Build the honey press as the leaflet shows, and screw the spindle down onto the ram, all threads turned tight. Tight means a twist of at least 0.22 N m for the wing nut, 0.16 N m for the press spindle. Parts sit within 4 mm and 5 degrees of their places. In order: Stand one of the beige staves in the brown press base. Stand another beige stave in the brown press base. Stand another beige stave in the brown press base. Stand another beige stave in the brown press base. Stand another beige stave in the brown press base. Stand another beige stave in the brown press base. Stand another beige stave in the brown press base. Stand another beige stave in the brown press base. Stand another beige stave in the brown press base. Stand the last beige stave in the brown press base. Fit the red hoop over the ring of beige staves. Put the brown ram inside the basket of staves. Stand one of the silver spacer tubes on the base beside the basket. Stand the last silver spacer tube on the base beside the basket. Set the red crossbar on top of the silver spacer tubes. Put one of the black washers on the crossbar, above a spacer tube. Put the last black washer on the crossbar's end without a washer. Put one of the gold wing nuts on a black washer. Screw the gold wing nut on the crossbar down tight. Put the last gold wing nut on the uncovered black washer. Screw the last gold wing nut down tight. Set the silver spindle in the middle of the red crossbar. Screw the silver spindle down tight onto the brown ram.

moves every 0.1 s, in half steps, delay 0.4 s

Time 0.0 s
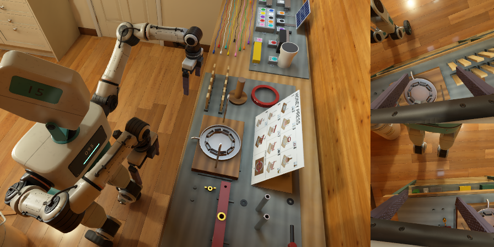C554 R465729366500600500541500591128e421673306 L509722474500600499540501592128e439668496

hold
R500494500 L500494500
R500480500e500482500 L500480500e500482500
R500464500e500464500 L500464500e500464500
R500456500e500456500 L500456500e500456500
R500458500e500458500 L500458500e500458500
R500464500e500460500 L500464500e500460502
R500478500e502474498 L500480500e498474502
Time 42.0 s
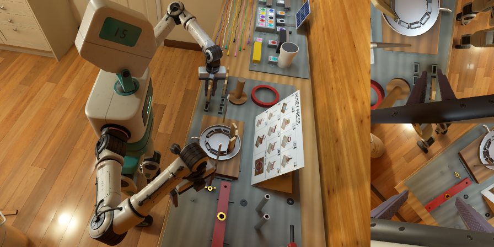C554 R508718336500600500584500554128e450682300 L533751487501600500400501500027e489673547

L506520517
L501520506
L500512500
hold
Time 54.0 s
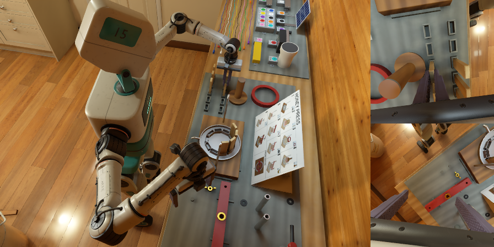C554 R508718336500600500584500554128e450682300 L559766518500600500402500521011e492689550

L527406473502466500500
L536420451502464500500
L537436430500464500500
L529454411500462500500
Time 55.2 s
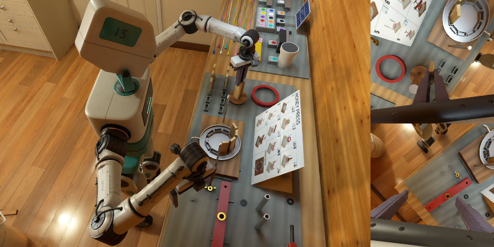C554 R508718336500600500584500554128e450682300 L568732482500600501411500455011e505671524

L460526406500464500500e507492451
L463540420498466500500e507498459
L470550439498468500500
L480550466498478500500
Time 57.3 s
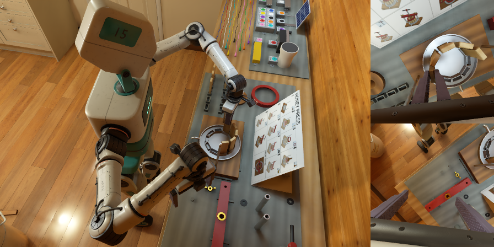C554 R508718336500600500584500554128e450682300 L555756442500600500450500413025e513672503

hold
L500486500
L500470500500502500500
L497444503500510500500
L489422507500518500500
L474414520500526500500e473460527
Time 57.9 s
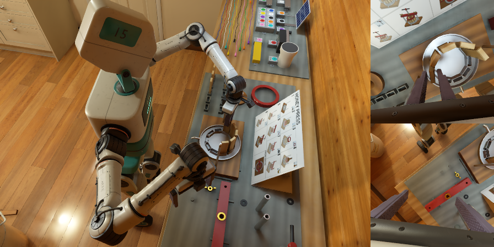C554 R508718336500600500584500554128e450682300 L555757442500600500450500413027e513673503

L455422537500534502500e467460546
L446442559500538502500
L441464575500538500500
L444484589500536500500
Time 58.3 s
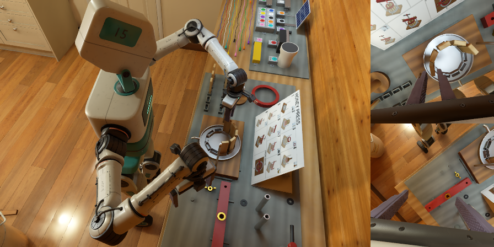C554 R508718336500600500584500554128e450682300 L554745443501600500444500417027e511668504

L452500595500536502500
L463514601502538502500
L472524603502538502500e454534584
L480530603501536504500e452540579
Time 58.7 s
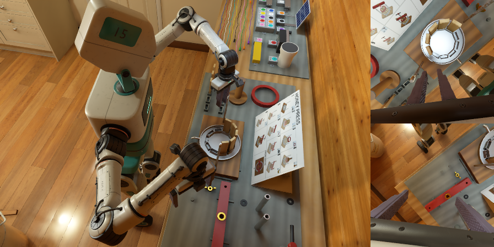C554 R508718336500600500584500554128e450682300 L542732455501600500423501436027e502662519

L489534603500536502500e455548572
L496538601502538502500
L504540600502538502500
L512542598502536502500
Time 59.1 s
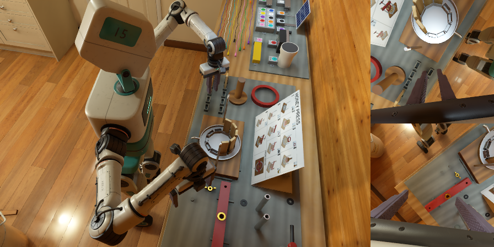C554 R508718336500600500584500554128e450682300 L534734477501600500408501460027e492668540

L516542597502536500500
L520542590502536500500
L522538579502532500500
L519534555502524500500
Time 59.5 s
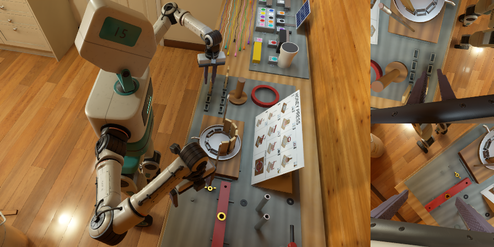C554 R508718336500600500584500554128e450682300 L532742499500600499401500488027e482679555

L511528530500514500500
L505524513e498500500
L501522504502502500500
L502512498
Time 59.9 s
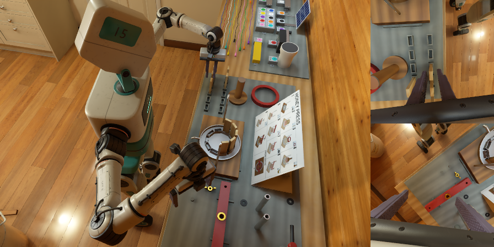C554 R508718336500600500584500554128e450682300 L536751519500600500401500514027e474689562

hold
hold
hold
L502508500
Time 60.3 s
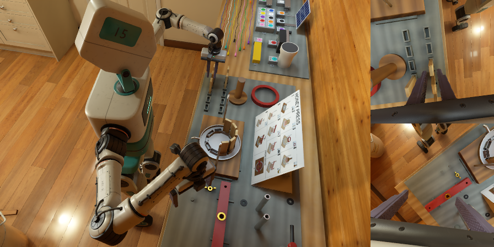C554 R508718336500600500584500554128e450682300 L538757524500600500402500520027e473690562

L502518500500500500494
L502530500
L502538498
L502534498
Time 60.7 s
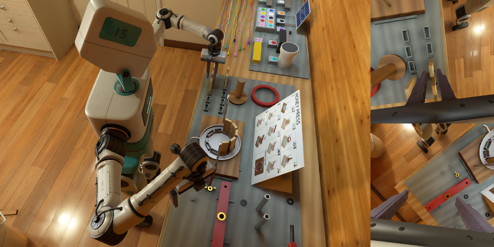C554 R508718336500600500584500554128e450682300 L538758523500600500402500521027e474690562

L502522500
L500510500
hold
L500500500
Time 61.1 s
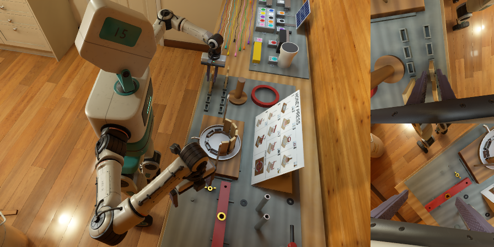C554 R508718336500600500584500554128e450682300 L538765523500600500402500520021e474692562

L500500500500498500479
hold
hold
hold
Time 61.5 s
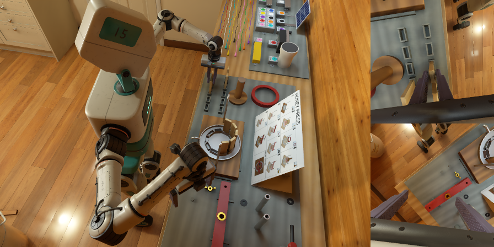C554 R508718336500600500584500554128e450682300 L538767523500600500402500521021e475692562

L500498500
L500486500
L502472500
L501458496
L500452484500496500500
L498462455500484500500
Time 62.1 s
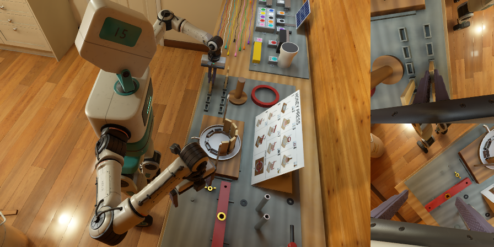C554 R508718336500600500584500554128e450682300 L538767523500600500402500520011e475692562

L497476425500474500500e535466474
L499482404500470500500
L498482394500466500500
L496484390498464500500
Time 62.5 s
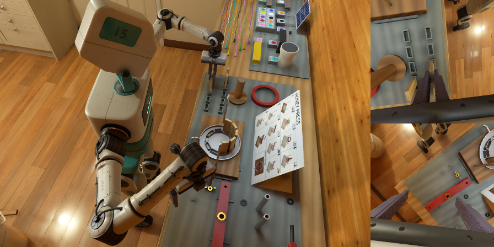C554 R508718336500600500584500554128e450682300 L539758521500600500402500518011e475690562

L496486390498464500500e553462443
L498486392498464500500e551460435
L498486392498464500500e548464430
L498486392498464498500
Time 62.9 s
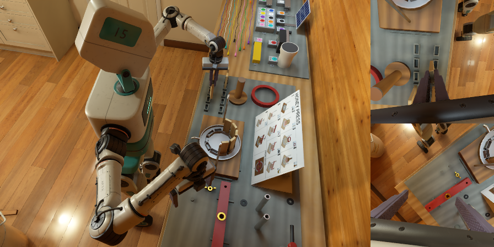C554 R508718336500600500584500554128e450682300 L538754505500600501400500499011e485683554

L498486392500464498500
L498488392498464500500
L498490392498464500500
L500490391500464498500e526476406
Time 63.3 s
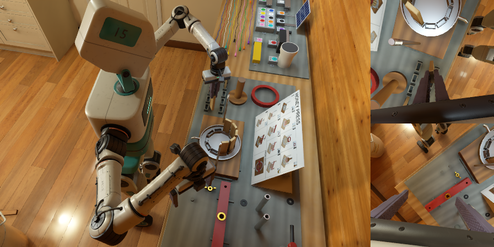C554 R508718336500600500584500554128e450682300 L538751480499600501404500472011e497674539

L499490389500466498500e519476401
L499490389498466498500
L498492392498464498500
L499494398498466500500
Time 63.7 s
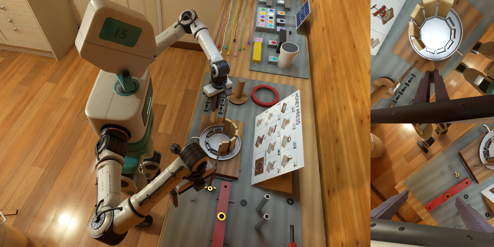C554 R508718336500600500584500554128e450682300 L537748453499600500417500444011e506669520

L500496408500470500500
L499504434500478498500
L499510461498488498500
L500516484
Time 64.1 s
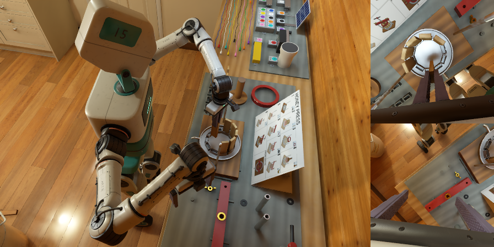C554 R508718336500600500584500554128e450682300 L537746428500600500436500423011e510666497

L501520496500498500500
L500514500
hold
L500500502
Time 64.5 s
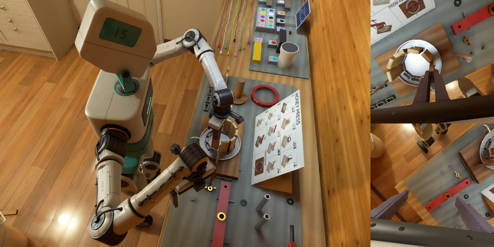C554 R508718336500600500584500554128e450682300 L537746413500600500450500414011e511667482

hold
hold
hold
L500508502
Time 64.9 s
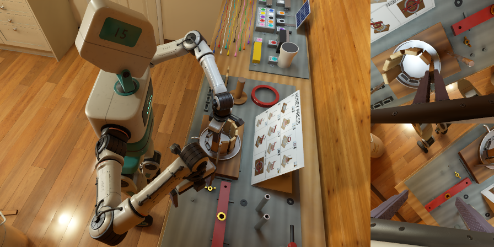C554 R508718336500600500584500554128e450682300 L537749412500600500450500413011e511669482

L500518502
L500526502
L500528500500502500516
L500526500
L500522500500500500500
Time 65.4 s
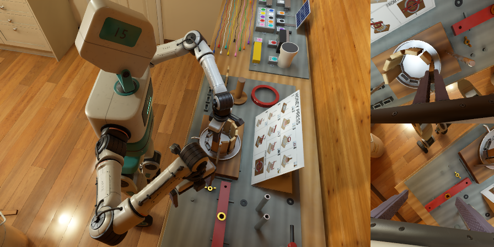C554 R508718336500600500584500554128e450682300 L537749413500600500450500413011e511669482

L500512500
hold
hold
hold
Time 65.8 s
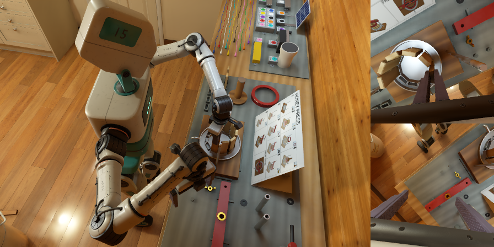C554 R508718336500600500584500554128e450682300 L537755413500600500450500414011e513671482

hold
hold
hold
hold
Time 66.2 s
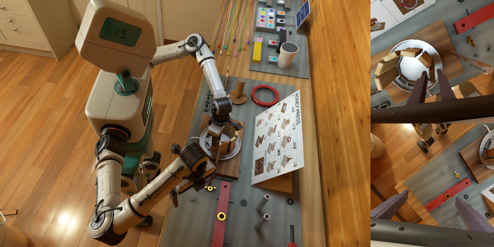C554 R508718336500600500584500554128e450682300 L537757413500600500450500413027e513672482

hold
hold
L500488500
L500474500
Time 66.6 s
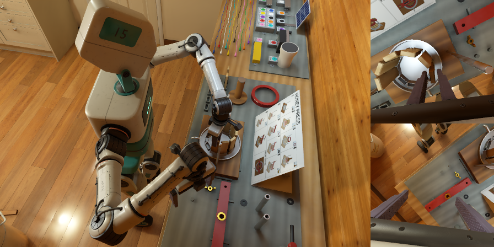C554 R508718336500600500584500554128e450682300 L537757413500600500450500413027e513672482

L501456504500502500500e489474505
L499444513500508500500
L496452538500514500500
L496468564500520500500
L501482586500526500500
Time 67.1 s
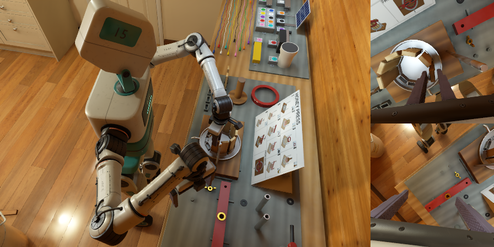C554 R508718336500600500584500554128e450682300 L537754413500600500450500413027e512671482

L502494598500528502500
L505500603500528502500
L509504605502530500500
L513506602502530500500
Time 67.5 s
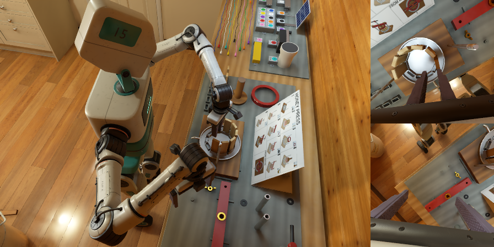C554 R508718336500600500584500554128e450682300 L537744421500600500441500419027e510665491

L515508601500528502500e477514581
L517510603502528502500
L519510600502530500500
L521510600502530500500
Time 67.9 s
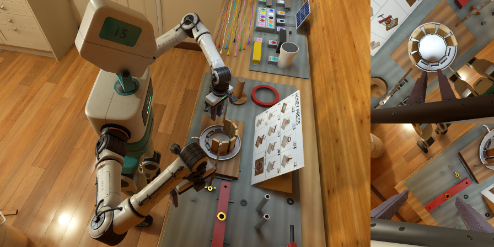C554 R508718336500600500584500554128e450682300 L538744440500600499427500432027e508666512

L523510599500528500500
L525510599500528502500
L527510601502530502500e469522546
L529510600502530500500e470522542
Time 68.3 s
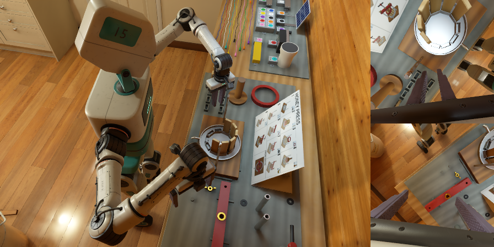C554 R508718336500600500584500554128e450682300 L542746466500600500412500453027e502671530

L528510598502530500500e472520537
L530512598502530500500
L532512597502528500500
L532510597500528500500
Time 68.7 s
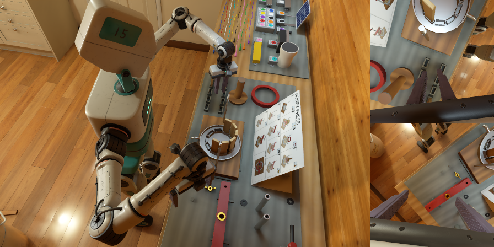C554 R508718336500600500584500554128e450682300 L546748486499600499404499471027e495677543

L534510595500530500500
L534510589502528500500
L530512577502524500500
L520514553502518500500
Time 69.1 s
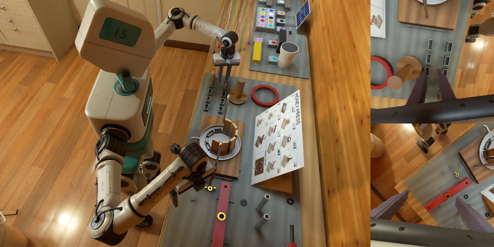C554 R508718336500600500584500554128e450682300 L553751510500600500400500496027e490682550

L512516528502510498500
L507518511
L503520503
L500512500
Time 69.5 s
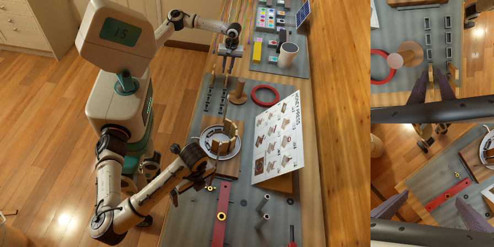C554 R508718336500600500584500554128e450682300 L560753530499600499401499516027e489686552

hold
hold
hold
L502508498e503496497
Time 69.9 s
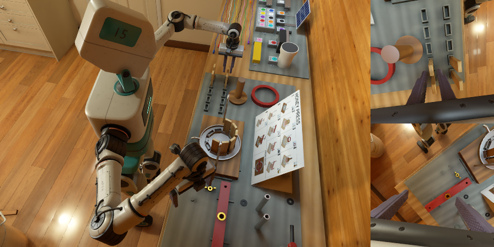C554 R508718336500600500584500554128e450682300 L562756534500600500402500521027e489688553

L503520497500500500494e507496494
L505532497e507506496
L503538497
L502534498
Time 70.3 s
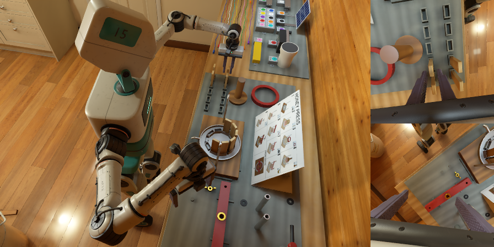C554 R508718336500600500584500554128e450682300 L562758534500600500402500520027e489688553

L500524500
L500512500
hold
hold
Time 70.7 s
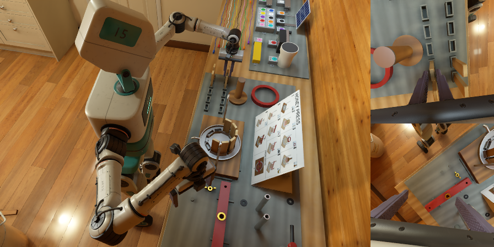C554 R508718336500600500584500554128e450682300 L563765533500600500402500520021e490689552

L500500500500500500479
hold
hold
hold
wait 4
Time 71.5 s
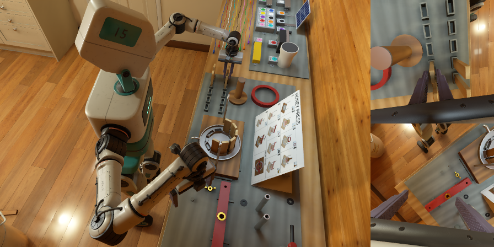C554 R508718336500600500584500554128e450682300 L563767533500600500402500520021e490690552

L500496500
L500486500
L500470500
L498444498500508500500
L494422493500518500500
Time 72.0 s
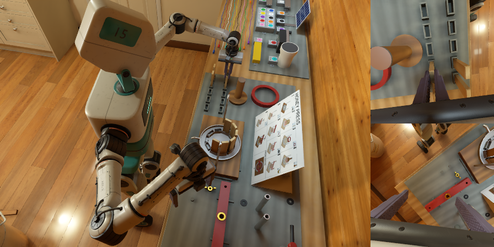C554 R508718336500600500584500554128e450682300 L563767533500600500402500520011e490690552

L480412476500526500500
L467416454500534502500
L460436433500538502500e491470496
L456456416500538502500
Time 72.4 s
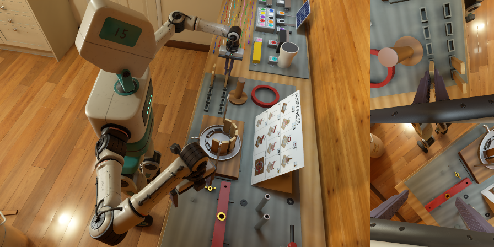C554 R508718336500600500584500554128e450682300 L563758533501600500403501525011e490688552

L458474405500536502500
L462486398498536502500
L470494396498538500500
L476500395498538500500e529482467
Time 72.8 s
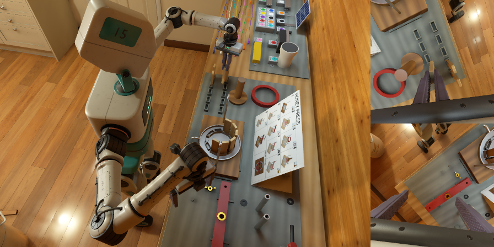C554 R508718336500600500584500554128e450682300 L555742521500600500413500549011e487682552

L478506392498538500500e535478457
L482508391498538500500e540482450
L486510392498536500500e542488443
L490510394498536500500e545490435
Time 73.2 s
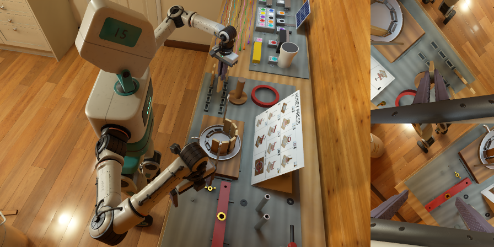C554 R508718336500600500584500554128e450682300 L548738502500600501428500569011e490679549

L494512393498538500500e543492429
L496514394500538500500
L499516398500534500500
L502516409498532498500
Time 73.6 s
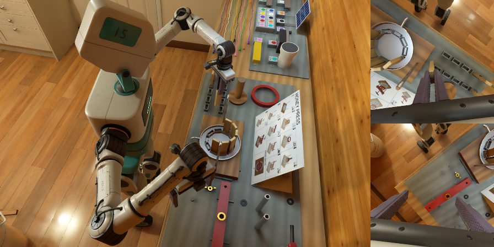C554 R508718336500600500584500554128e450682300 L544740478500600501451499587011e499675537

L502518436498524498500
L502518463498512498500
L503520485498504500500
L499520496500502500500
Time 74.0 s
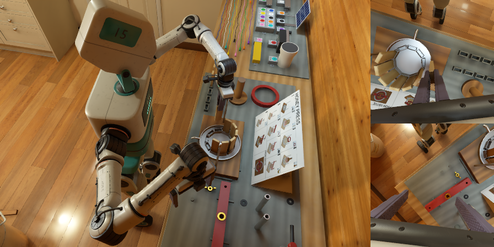C554 R508718336500600500584500554128e450682300 L543744451499600501480499598011e509674520

L500514500
hold
hold
hold
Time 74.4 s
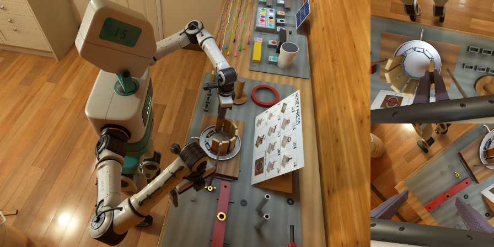C554 R508718336500600500584500554128e450682300 L544747444500600500489500599011e513676512

hold
L500508502
L499518504498500500500
L499524504
L500526500500500500516e502504500
L500526498
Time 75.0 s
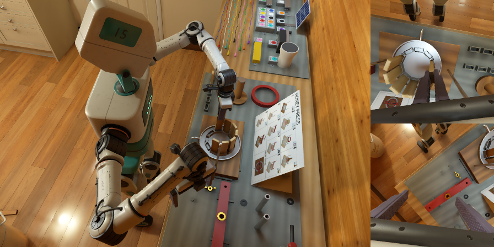C554 R508718336500600500584500554128e450682300 L544749444500600500489500599011e513677512

L498520500
L500512500
hold
L500500500
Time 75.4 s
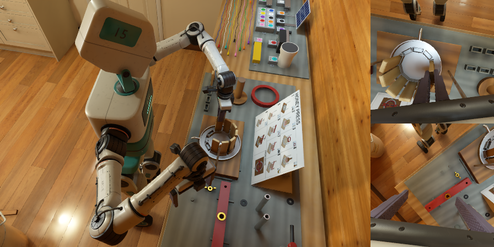C554 R508718336500600500584500554128e450682300 L544754445500600499489501599011e513679513

hold
hold
hold
hold
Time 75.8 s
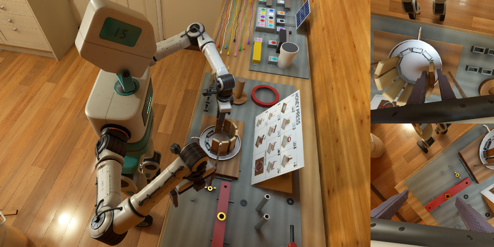C554 R508718336500600500584500554128e450682300 L544757445500600500489500599027e514680513

hold
hold
hold
L500488500
